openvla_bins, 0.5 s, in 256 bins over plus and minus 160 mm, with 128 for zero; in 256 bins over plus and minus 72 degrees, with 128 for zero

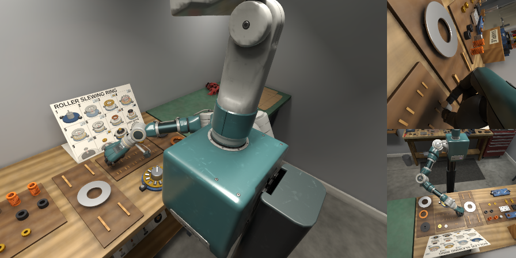R -388 161 957, -46 51 73, -66 36 -66, 2, tips 15 34 124, 16 59 126, 7 44 67, -10 41 60, -22 41 54. Base. Camera 757, 11 -82 -57

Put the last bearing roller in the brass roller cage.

167 137 114 120 156 147 0 128 127 129 128 128 128 128 128 128 128 128 128 128 128 128 128 128 128
